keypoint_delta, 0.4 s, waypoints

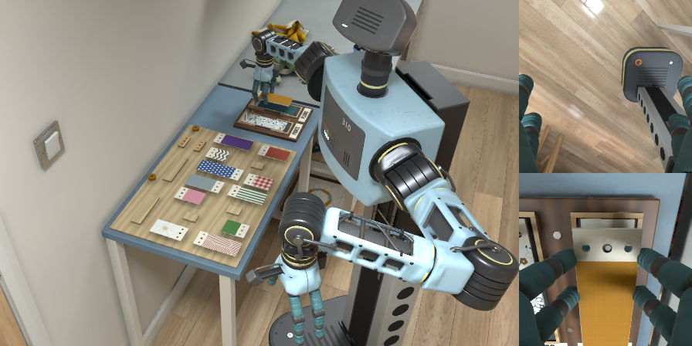R 36 1231 1780, 1 100 1, 34 -1 94, 45, tips 19 -29 131, 19 32 131, -19 31 131, -19 -30 131. L 78 891 633, 0 100 0, -35 0 94, 112, tips 19 66 131, 19 -66 131, -19 -66 131, -19 66 131. Base. Camera 1288, 1 67 74, 100 -2 0

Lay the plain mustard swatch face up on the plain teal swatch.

R501521501503499512493501485t500513497i500479495m500479495r500519495 L500500499 B500500500
